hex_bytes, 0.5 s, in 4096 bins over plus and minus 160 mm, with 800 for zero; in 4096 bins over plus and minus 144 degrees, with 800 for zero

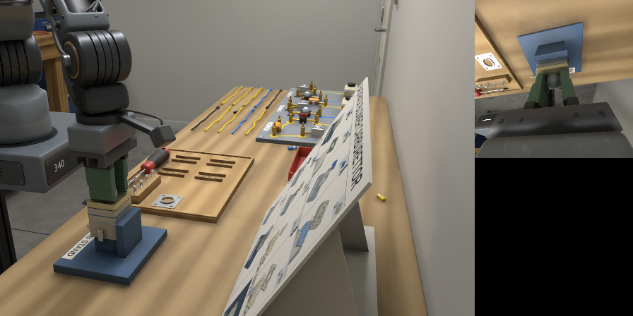R -186 284 613, 0 100 0, -25 0 -97, 24. Base. Camera 1221, 0 36 93, 100 -1 0

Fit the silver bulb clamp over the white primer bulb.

7FB7E675B800800800A34800800800
